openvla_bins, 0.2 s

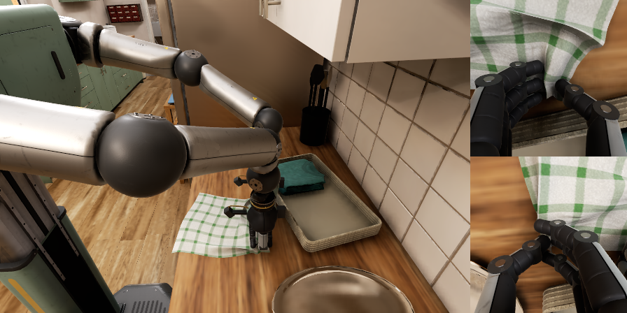R 72 237 697, 4 83 56, -1 -56 83, 0, tips 0 -7 144, 23 -7 143, 0 8 149, -23 -5 144. L 97 172 818, 3 83 56, 13 -56 82, 15, tips 0 17 145, 23 -16 146, 0 -15 146, -23 -15 146. Base. Camera 1524, -4 -83 -55

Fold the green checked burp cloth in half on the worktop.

128 128 128 128 128 128 0 128 128 128 128 128 128 128 128 128 128 128 128 128 129 126 128 128 128 15 128 126 128 128 129 128 128 129 128 128 130 128 128 128 128
